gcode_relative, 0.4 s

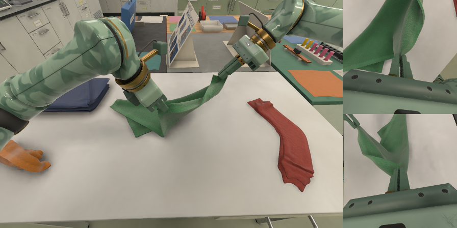R 606 -175 1010, -3 62 -78, 100 5 1, 3. L 470 25 991, 24 -39 -89, -86 -51 0, 5. Base. Head 0 48. Camera 188 0 1271, 67 0 -74, 0 -100 0

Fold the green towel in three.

T1 G91 G1 X-4.8 Y11.0 Z29.0 A2.1 B0.0 C-1.5 S0.0
T2 G91 G1 X21.7 Y37.0 Z34.2 A-0.7 B0.1 C-7.6 S4.4
